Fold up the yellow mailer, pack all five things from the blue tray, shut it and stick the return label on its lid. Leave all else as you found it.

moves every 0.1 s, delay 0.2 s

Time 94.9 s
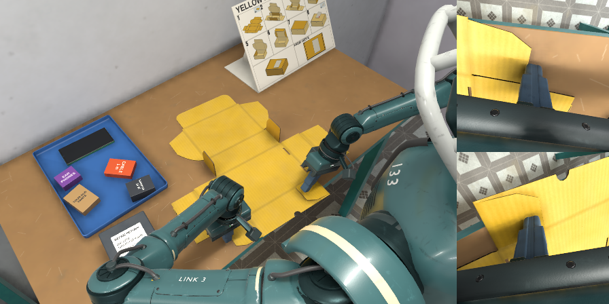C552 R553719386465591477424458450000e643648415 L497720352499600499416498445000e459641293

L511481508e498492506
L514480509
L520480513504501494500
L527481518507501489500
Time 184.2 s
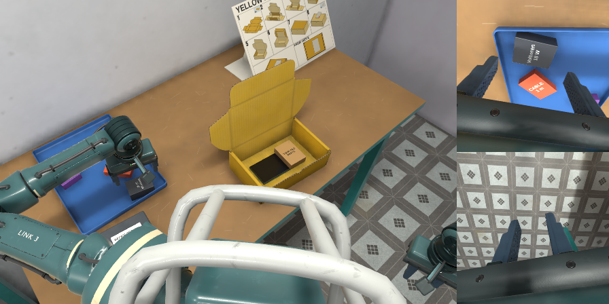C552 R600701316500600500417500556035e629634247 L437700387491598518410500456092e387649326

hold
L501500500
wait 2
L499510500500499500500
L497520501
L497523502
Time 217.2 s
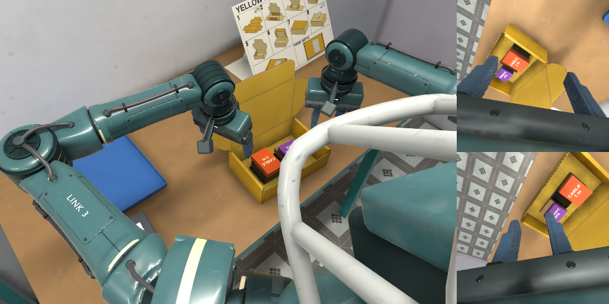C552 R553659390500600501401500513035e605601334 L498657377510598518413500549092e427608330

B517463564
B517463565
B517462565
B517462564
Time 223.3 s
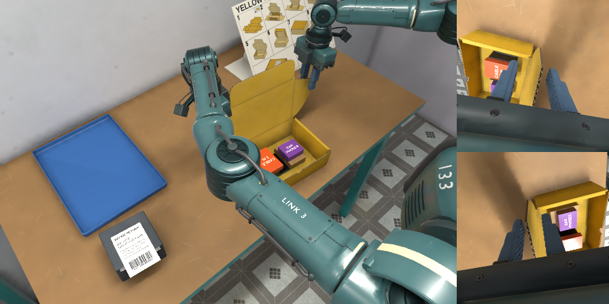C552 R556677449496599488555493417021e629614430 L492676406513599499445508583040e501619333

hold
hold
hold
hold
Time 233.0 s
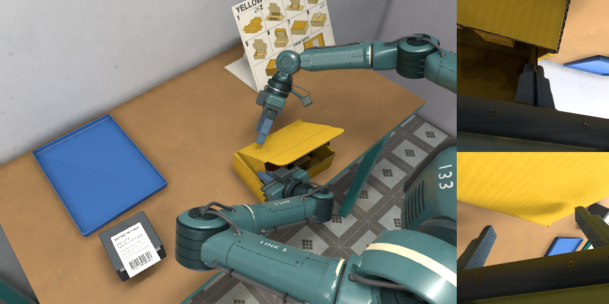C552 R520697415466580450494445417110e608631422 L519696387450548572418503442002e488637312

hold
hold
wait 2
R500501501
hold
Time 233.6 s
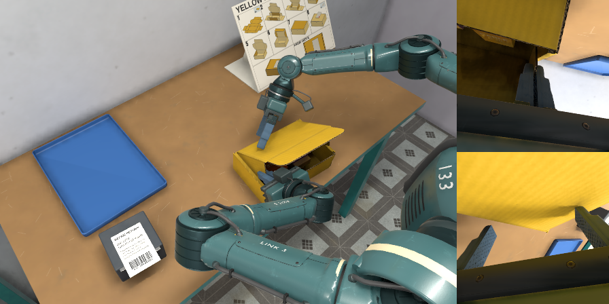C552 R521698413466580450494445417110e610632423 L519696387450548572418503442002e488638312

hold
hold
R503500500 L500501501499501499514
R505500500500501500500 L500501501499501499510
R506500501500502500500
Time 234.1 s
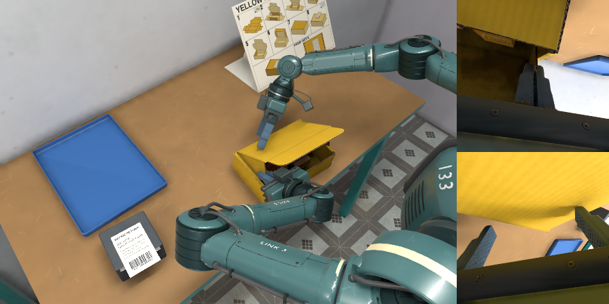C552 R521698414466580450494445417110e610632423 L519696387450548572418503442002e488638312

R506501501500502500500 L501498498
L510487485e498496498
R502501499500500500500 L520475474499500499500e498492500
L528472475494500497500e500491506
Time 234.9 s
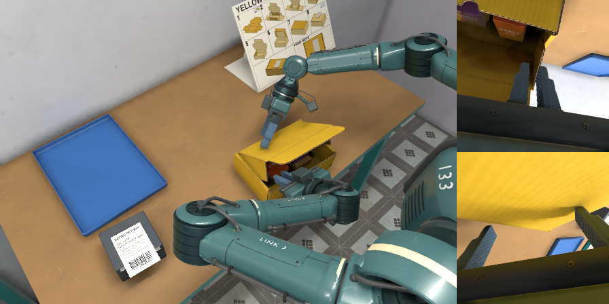C552 R524698414464579451491444417110e613632424 L531685376455558568418502443012e488633314

L534473511488501493500
L532473522489500493500
L528475527491500494500
L517484518
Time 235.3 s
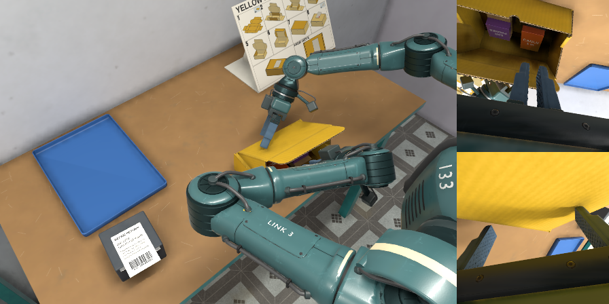C552 R524698414464579451491445417110e613632424 L547673376464576554417500444012e495629325

L506496506499500499500
hold
hold
hold
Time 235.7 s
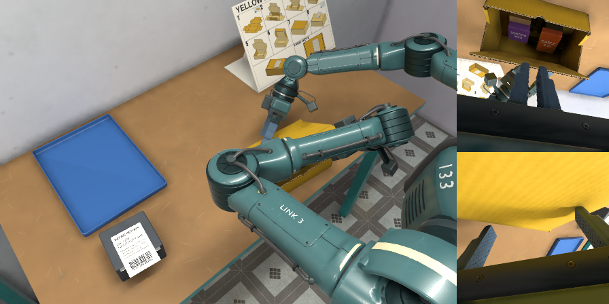C552 R524698414464579451491444417110e613632424 L555666384468582547417500444012e501626333

hold
L499500500
L499501501
hold
hold
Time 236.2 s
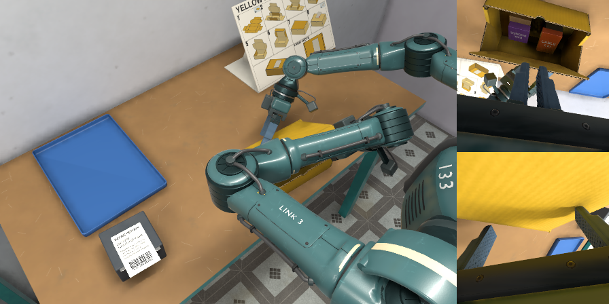C552 R524698414464579451492444417110e613632424 L554666384468582547417500444012e501627332

hold
L497502504
L493505508500501500500
L492506510
L493507509501501501500
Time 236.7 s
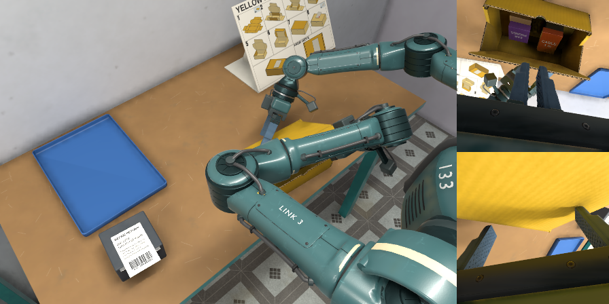C552 R524698414464579451492444417110e613632424 L554667385468582547417500444012e501627332

L497511503e500502499
L502515498500500500500e501504500
R500501500 L503518496
L503521495
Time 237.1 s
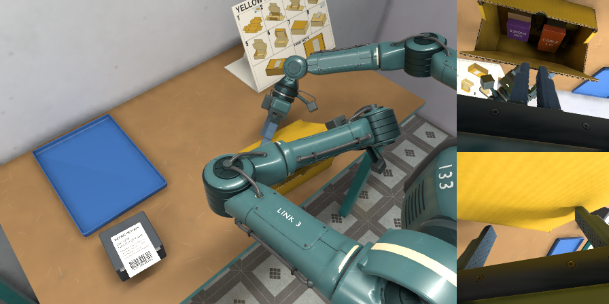C552 R524698414464579451491445417110e613632424 L551670387468582548416500446012e500628331

L503522495499500499500
L502522497498500498500
L499522500497500498500
L497522504496500497500
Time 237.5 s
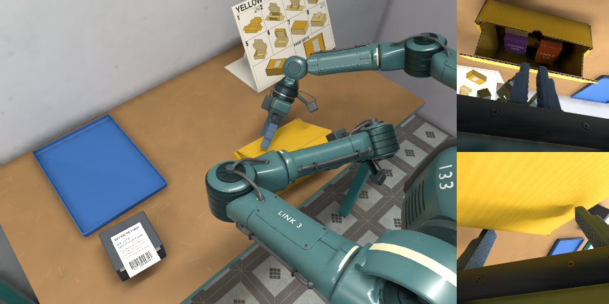C552 R524699414464579451492445417110e613632424 L553678385469582548416500445012e501632331

L494522508494500496500
L491521511494499497500e498504497
L488519515493499495500
L487516518491500494500
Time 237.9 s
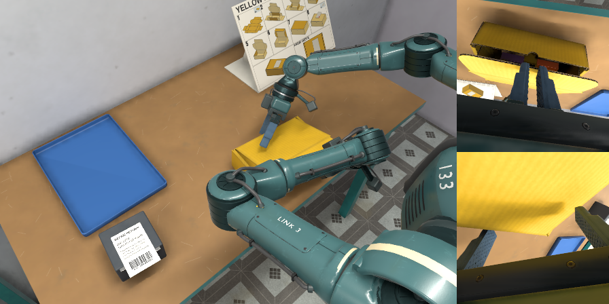C552 R523699415463580453492447416110e613632424 L554687385474587541416500446012e501637329

L490513515488501492500
L491509515488500492500
L494505509493500495500
hold
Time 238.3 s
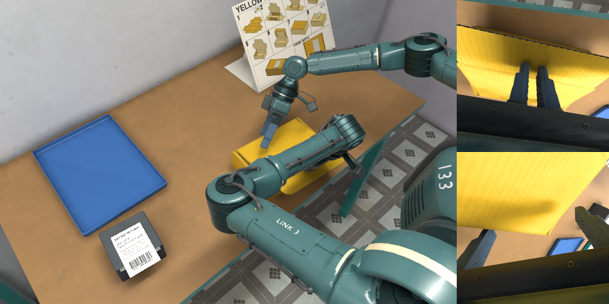C552 R524699414464580451492446416110e613632424 L549695391482595526416500445012e501638329

hold
hold
hold
R500506500 L506500490498499499500
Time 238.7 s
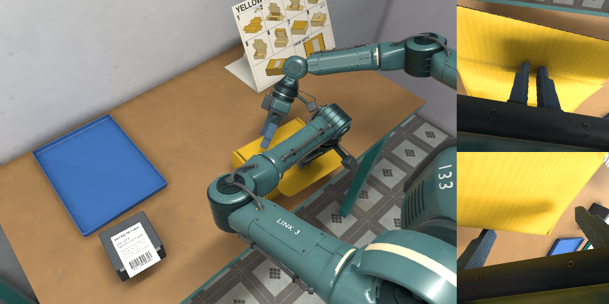C552 R524699414464579451492445417110e613632424 L548696393487597520416500445012e502638329

R500513500 L513500481497499498500
R499516500 L516501477496498498500
R499515499500499500500 L515502477496498498500
R499514500 L511509483498499498500e500505497
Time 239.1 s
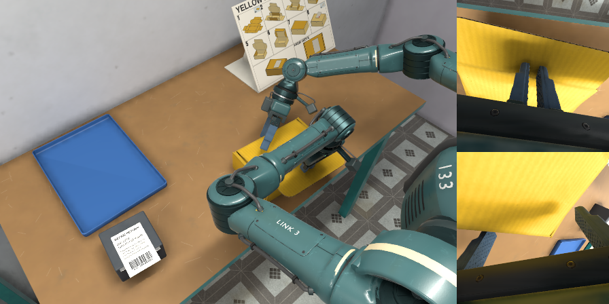C552 R524701414464579451492445417110e613634424 L550696389488598518417500444012e501639329

R499514500 L507517489
R499509500 L504518494
L501514499
L499512502
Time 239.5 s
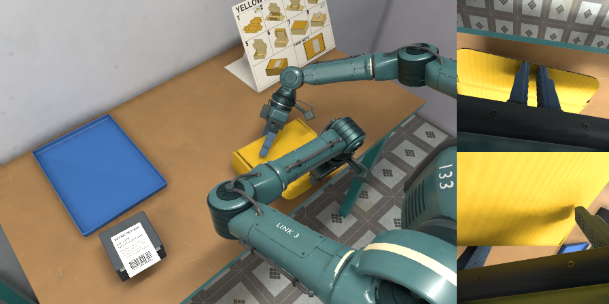C552 R523708414465579450493445417110e610638421 L555700382490598515418500443012e502642327

L497511504
L496511505
L495512507
L493511509
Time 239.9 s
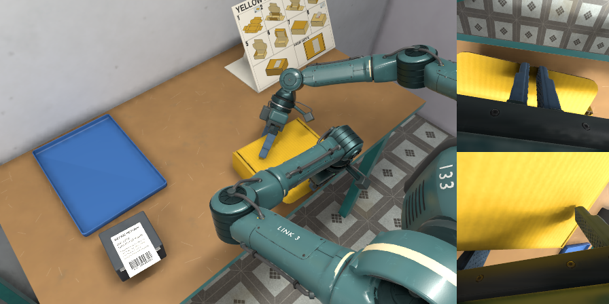C552 R523708413465579450493445417110e610638421 L555705382490598514418500443012e503644327

L492509510
L492505511
L492501511
L493499509
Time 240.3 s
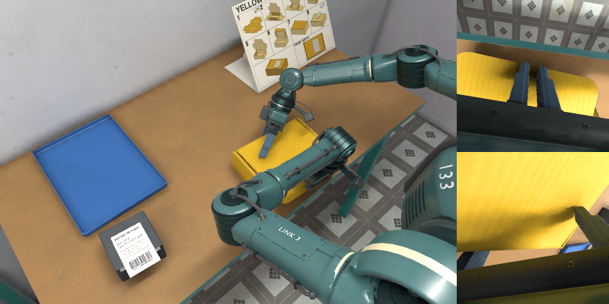C552 R523708414464579451493445417110e610638421 L553708384490599514418500443012e503646327

hold
hold
hold
L502499495
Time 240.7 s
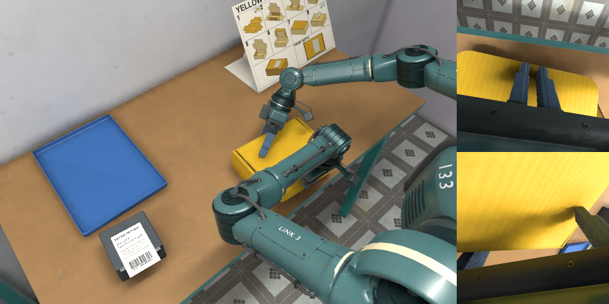C552 R523708414464579451493445417110e610638421 L552709387491599513418500443012e504646327

R502499497 L508500487
R501491497 L512500482e499501499
R500481499 L513499482
R500477500 L512496482
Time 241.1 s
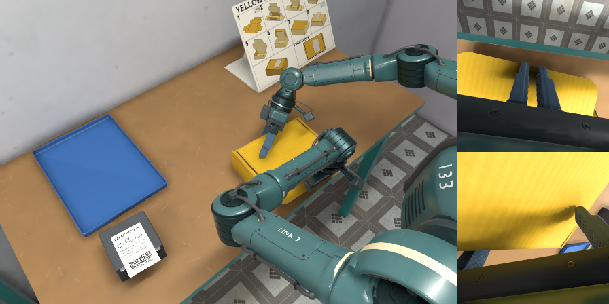C552 R523708414464579451493445417110e611638421 L554709383490598515418500443012e503646326

R500479500 L511494483
R500488500e501490503 L507496490
R500496500
R500500499500499500500
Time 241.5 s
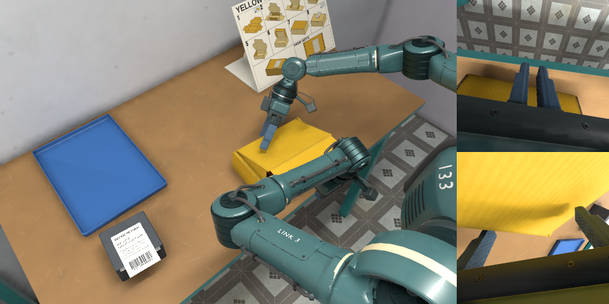C552 R523699414464579451492445417110e613634424 L559707376490598515418500443012e503647326

R500500500
hold
hold
hold
R500500499
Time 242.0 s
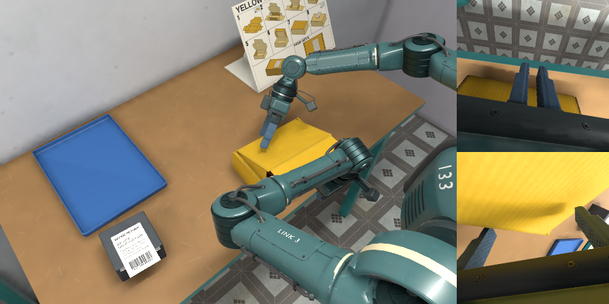C552 R523699414465579450493445417110e612632424 L560707375490598515418500443012e503647326

hold
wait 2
L497484502
L494469504
L490467509
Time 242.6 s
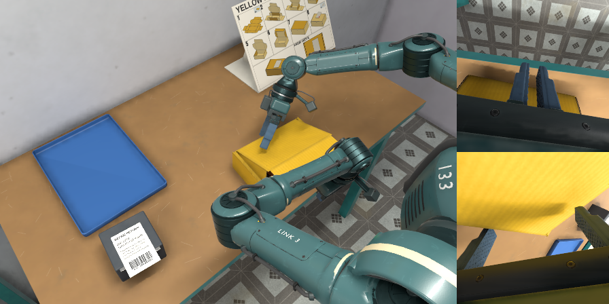C552 R523699413465579450493445417110e612632424 L560707375490598515418500443012e503647326

L488472514e496481505
L489486515
L491498513
L493506510
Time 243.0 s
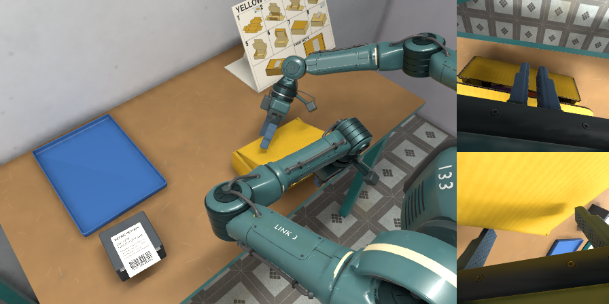C552 R523698414465579450493445417110e612632424 L556694379490598515418500443012e500640327

L493509510
L492510511
L491508512501500501500
L490507513502500502500
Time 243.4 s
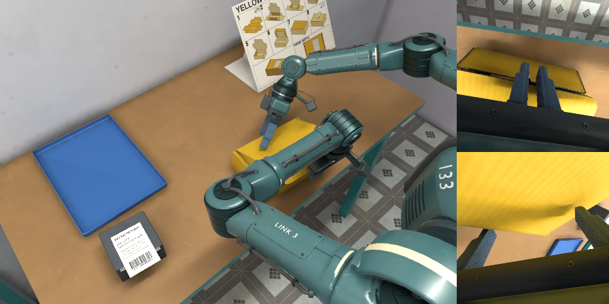C552 R523698414465580451493445416110e612632424 L553695384491599514418500443012e501639327

L490507513
L490505514502500502500
L489503514503500502500
L489503514504499502500
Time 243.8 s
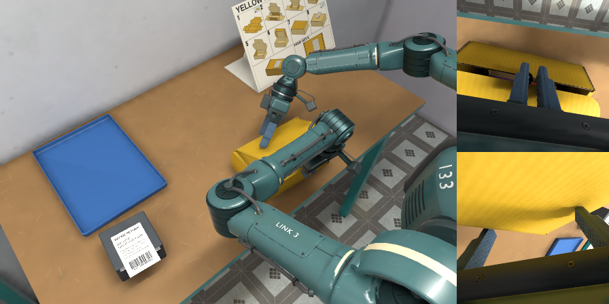C552 R523698414464579451493445417110e612632424 L550698388490598515418500443012e501640328

L490502512504499503500
L492500508
hold
L497498503
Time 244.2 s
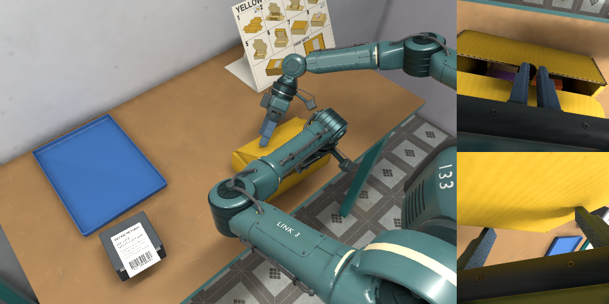C552 R523697414464579450492444417110e612632424 L546700393487597519418500443012e502641328

hold
hold
R502507499 L496497504
R502509500501497499500 L495495506
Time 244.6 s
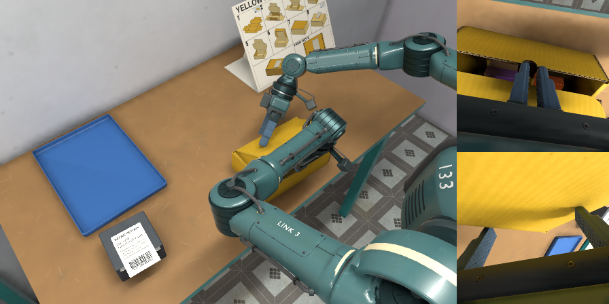C552 R523697414464579450492444418110e612632424 L546700394487597519418500443012e502641328

R502513501 L495494505
R502517500 L497494503
R503519500 L498495502
R503521499 L499496501
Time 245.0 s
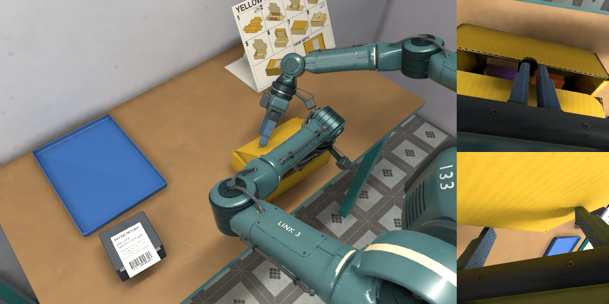C552 R522697414464577448494442418110e611633423 L545699395487597519418500443012e502640329

R503522499 L500497499
R501518499502499498500 L502499497
R501512499
L499500500
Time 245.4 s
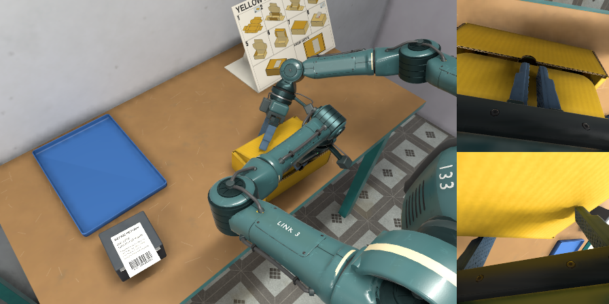C552 R523703415464578449494444417110e610635422 L545698394486597519418500443012e502640329

hold
hold
hold
L501494488e493494496
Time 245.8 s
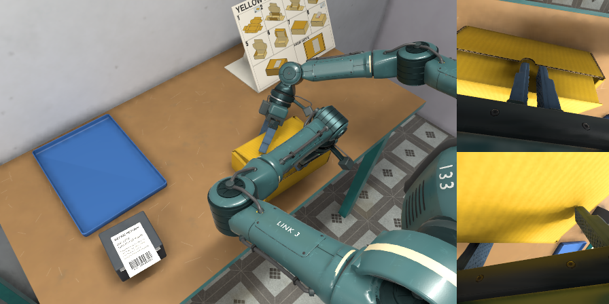C552 R523705415465579450495445417110e610636422 L546698393486597519418500443012e502640328

L501487475
R501507499 L490485474
R501510499 L475485479
R501513499 L468485482
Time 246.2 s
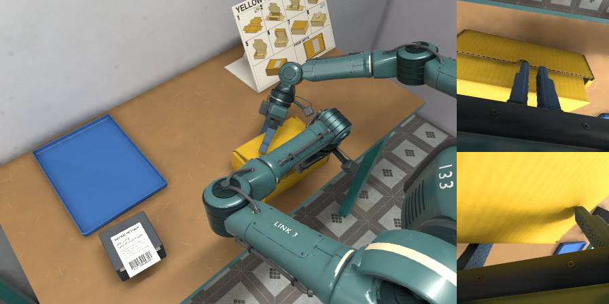C552 R523705415465579450495445417110e610636422 L546695388486597520418500443012e499638326

R501512500 L468486483
R500511500 L466489487496500498500
R500512501 L462493492493500496500
R500514501 L460496495491500494500
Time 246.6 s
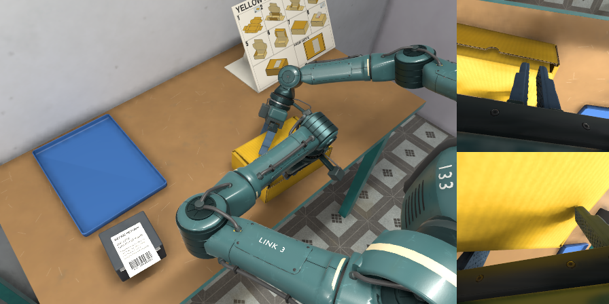C552 R523708415465579449495445417110e609638421 L534688379486597520418500443012e489634315

R500513501 L460497495491500494500e490490484
R501512501 L460497496491500494500
R501512501 L462498497492500495500
L477499498495500497500
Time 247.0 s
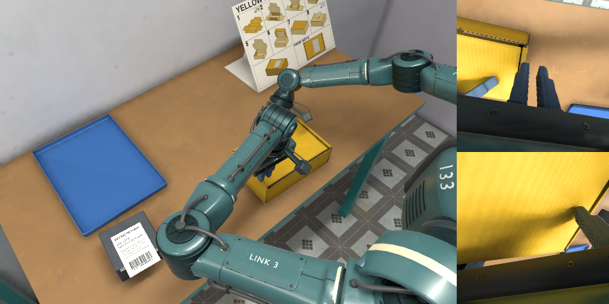C552 R523710415465578448495443418110e607640419 L518685376494599508418500443012e483630306

hold
L499500501
hold
hold
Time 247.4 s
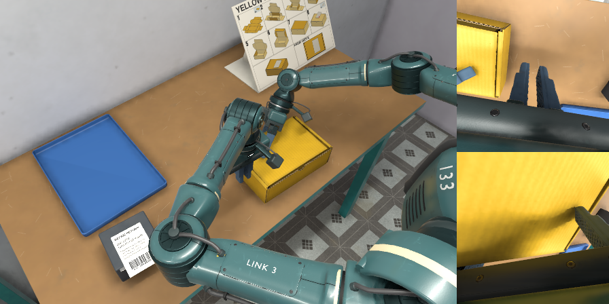C552 R523711415465577447495442419110e607641419 L507684374500600500418500443012e482629303

hold
L499501501
L499501502
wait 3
R498491505 L488499488501509508528
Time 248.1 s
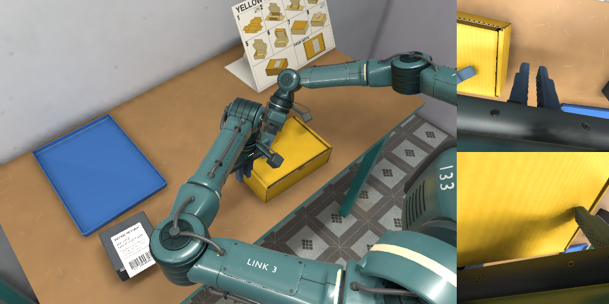C552 R523711415465577447495442419110e607641419 L507684375500600501418500443012e482629304

R497470510e503477509 L477497474503518516500
R503456514e512471513 L474497468504521519500
R515457516e519473515 L474499467504522519500
R521460518 L474501468503522519500
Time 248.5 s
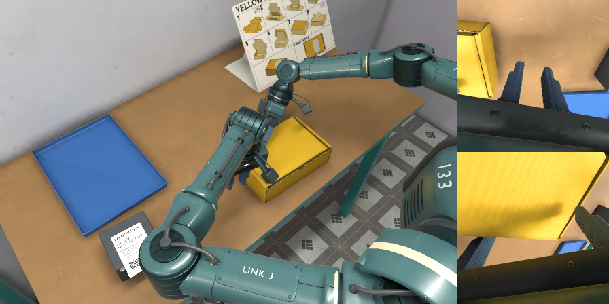C552 R522702418466579449495444417110e608637421 L501684368484599505410488458030e480627298

R521463517 L473501468504522520500
R513478510 L473502468504522520500
R504493503 L473502467504522519500
L472501468504523519500e507493439
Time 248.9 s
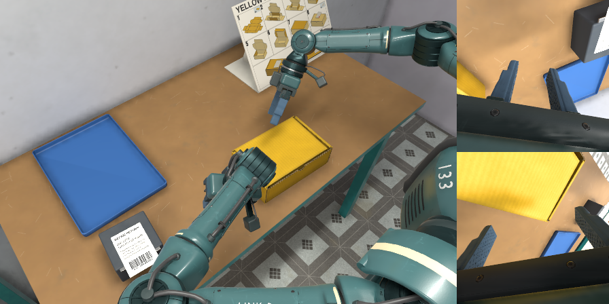C552 R530685425465580450494445417110e618626427 L489684353460589520409461488040e476624279

L473501468504522520500
L473501467504522520500
L473501467504522520500
R500500500 L473500468504522520500
